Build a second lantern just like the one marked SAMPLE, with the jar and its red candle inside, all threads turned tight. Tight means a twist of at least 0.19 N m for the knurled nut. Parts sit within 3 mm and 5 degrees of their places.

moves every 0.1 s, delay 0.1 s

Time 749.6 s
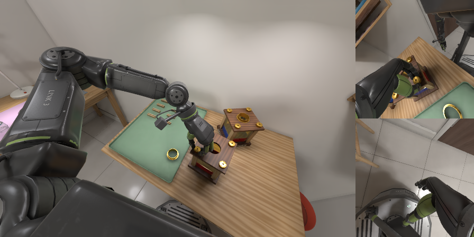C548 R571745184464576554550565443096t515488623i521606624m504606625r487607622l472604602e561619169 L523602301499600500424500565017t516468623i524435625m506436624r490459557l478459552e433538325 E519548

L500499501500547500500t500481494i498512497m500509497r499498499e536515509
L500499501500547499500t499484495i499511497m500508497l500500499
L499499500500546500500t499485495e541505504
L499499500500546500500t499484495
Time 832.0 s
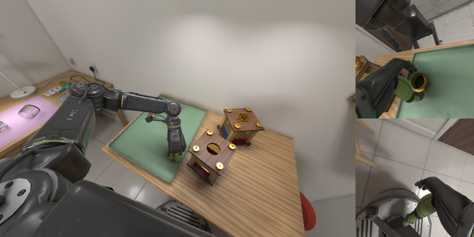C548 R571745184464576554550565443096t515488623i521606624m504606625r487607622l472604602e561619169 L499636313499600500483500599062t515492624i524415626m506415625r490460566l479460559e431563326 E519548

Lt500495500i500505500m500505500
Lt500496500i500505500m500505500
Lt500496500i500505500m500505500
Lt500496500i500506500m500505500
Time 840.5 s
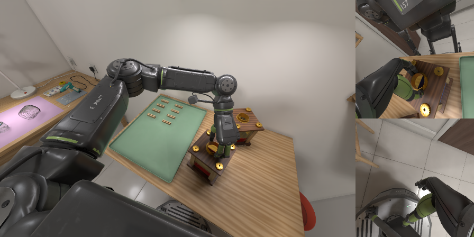C548 R571746184464576554550565443096t515488623i521606624m504606625r487607622l472604602e561619170 L540602303498600501483499599053t515488625i524419626m506421625r490457556l478458551e468546328 E519548

Li499500500r501503504l501501506
Lr501502504l501501504
Lr500501505
Ll500500502
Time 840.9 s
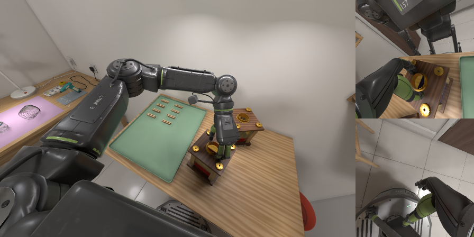C548 R571746184464576554550565443096t515488623i521606624m504606625r487607622l472604602e561619170 L540602303498600501483499599061t515491625i524416626m506415625r490460562l478460557e468546328 E519548

Ll500500501
Lr500500501
L499492500e500492499
L499479501
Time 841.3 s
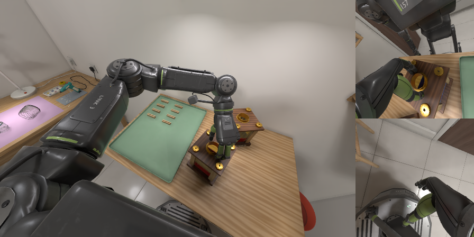C548 R571746184464576554550565443096t515488623i521606624m504606625r487607622l472604602e561619170 L540602303498600501483499599061t515491625i523416626m506415625r490460566l478461559e468546328 E519548

L498464501
L496452502e496477497
L487454508e489476497
L473464519e477483499
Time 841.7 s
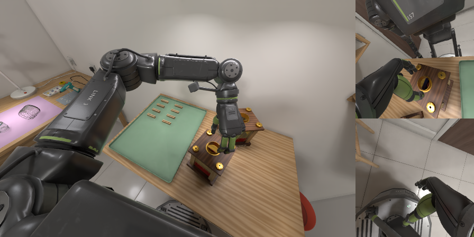C548 R571746184464576554550565443096t515488623i521606624m504606625r487607622l472604602e561619169 L540588303498600501483499599061t515491625i523416626m506415625r490460566l478461559e467538327 E519548

L462477528e467492501
L456485532e464498501
L459491529e469501500
L466494524e474500498
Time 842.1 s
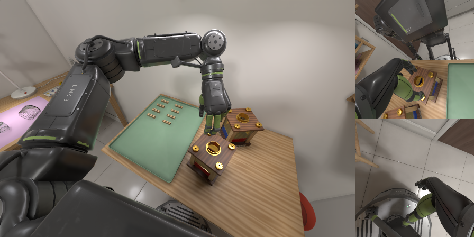C548 R571746184464576554550565443096t515488623i521606624m504606625r487607622l472604602e561619170 L525576314499600501483499599061t515491625i523416626m506415625r490460566l478461559e453534327 E519548

L477495516
L490497507
hold
hold
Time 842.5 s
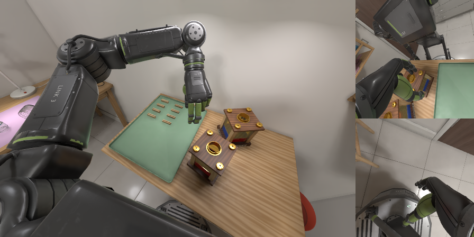C548 R571745184464576554551565443096t515488623i521606624m504606625r487607622l472604602e562619169 L515574321499600501483499599061t515491625i523416626m506415625r490460566l478461559e446534327 E519548

hold
hold
hold
hold
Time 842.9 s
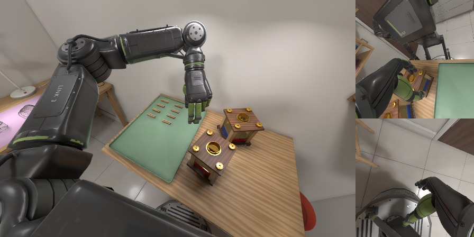C548 R571745184464576554550565443096t515488623i521606624m504606625r487607622l472604602e561619169 L515574321498600501483499599061t515491625i523416626m506415625r490460566l478461559e446533327 E519548

hold
hold
hold
hold
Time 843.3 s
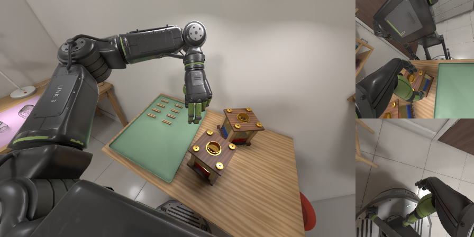C548 R571745184464576554550565443096t515488623i521606624m504606625r487607622l472604602e561619169 L515574321498600501483499599061t515491625i523416626m506415625r490460566l478461559e446533327 E519548

hold
hold
hold
hold
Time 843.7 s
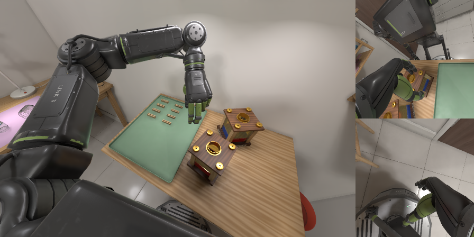C548 R571745184464576554550565443096t515488623i521606624m504606625r487607622l472604602e561619169 L515574321498600501483499599061t515491625i523416626m506415625r490460566l478461559e446533327 E519548

done
